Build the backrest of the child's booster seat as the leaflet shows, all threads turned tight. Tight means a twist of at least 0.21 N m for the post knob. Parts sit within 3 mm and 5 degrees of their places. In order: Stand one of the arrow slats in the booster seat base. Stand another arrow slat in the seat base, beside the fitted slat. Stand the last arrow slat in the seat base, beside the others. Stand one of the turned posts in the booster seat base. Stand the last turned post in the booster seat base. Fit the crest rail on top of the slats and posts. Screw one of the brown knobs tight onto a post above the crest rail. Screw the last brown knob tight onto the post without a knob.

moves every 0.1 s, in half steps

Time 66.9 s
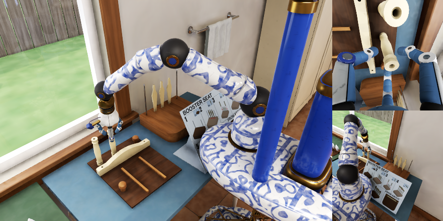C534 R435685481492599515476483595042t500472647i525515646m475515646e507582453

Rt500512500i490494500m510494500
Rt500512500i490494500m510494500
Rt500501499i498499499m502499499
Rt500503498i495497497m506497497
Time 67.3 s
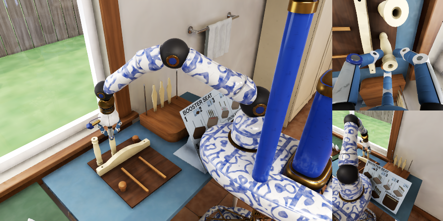C534 R435685481492599515476483595024t500481646i518510647m482510647e507582453

Rt500507496i490494494m511494494
Rt500510496i487492494m513493494
R500492500i487493494
R500474500
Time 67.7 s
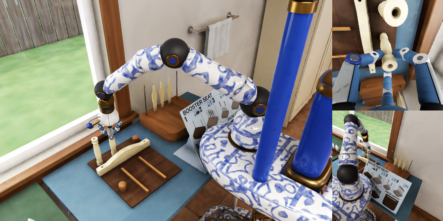C534 R435684481492599515476483595020t500482645i517509646m484509645e507582453

R500456500
R500448500
R500446500
R498456499
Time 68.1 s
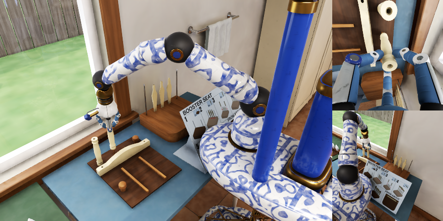C534 R435673481492598515475483595020t500482645i517509646m484509645e511577453

R500470500
R500484500
hold
hold
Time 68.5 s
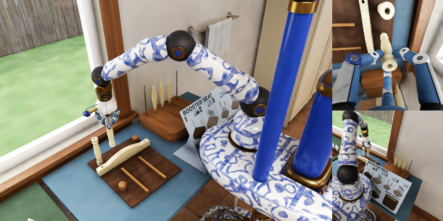C534 R435670481492599515475483595020t500482645i517509646m484509645e512576452

R516490521
R534478542
R550470561498500499500
R558464570
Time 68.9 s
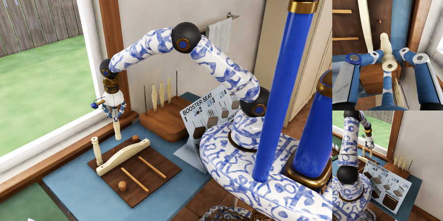C534 R443665491492599515475484596020t500482645i517509646m484509645e516571456

R562460575
R564460576499502497500
R561460577
R560460577
